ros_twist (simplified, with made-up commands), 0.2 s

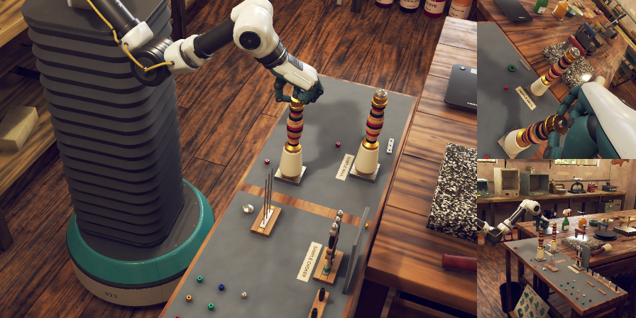R 598 -263 1085, 0 1 -100, 97 25 0, 14, tips 17 27 107, 17 67 108, 7 45 63, -10 42 57, -22 41 52. Base. Camera 778 -1330 1895, -21 71 -67, 96 29 1

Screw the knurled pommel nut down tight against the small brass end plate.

twist: {linear: {x: 0.000, y: -0.002, z: 0.000}, angular: {x: -0.02, y: 0.00, z: -0.37}}
gripper: {position: 0.000}
thumb: {thumb_x: 0.003, thumb_y: 0.013, thumb_z: -0.007}
index: {index_x: 0.003, index_y: -0.008, index_z: -0.005}
middle: {middle_x: 0.000, middle_y: 0.000, middle_z: 0.000}
ring: {ring_x: 0.000, ring_y: 0.000, ring_z: 0.000}
little: {little_x: 0.000, little_y: 0.000, little_z: 0.000}
cmd_vel: {linear: {x: 0.000, y: 0.000}, angular: {z: 0.00}}
